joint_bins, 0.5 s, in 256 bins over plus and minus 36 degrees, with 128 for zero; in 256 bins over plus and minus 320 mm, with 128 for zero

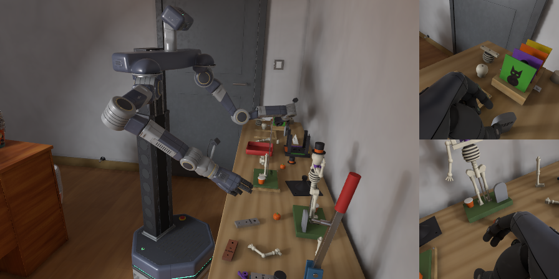R joints 61 81 -126 88 -65 -6 -150, 561 -195 91, 21 74 -64, 96 -27 0, 43, tips 15 18 124, 24 76 125, 6 76 125, -10 41 66, -22 39 59. L joints 32 47 14 45 -65 -86 144, 395 692 92, 12 69 -72, 98 -18 0, 14, tips 15 -26 124, 15 -67 125, 7 -43 75, -10 -40 66, -21 -39 59. Torso joints 604. Base. Camera 1001 -1088 648, -53 78 -35, 83 56 1

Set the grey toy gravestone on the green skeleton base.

128 128 128 128 128 128 128 114 128 128 128 128 128 128 128 128 128 128 128 128 128 128 128 136 138 128 101 128 141 140 36 128 128 128 128 128 128 128 128 128 128 128 128 128 128 128 128 128 128 128
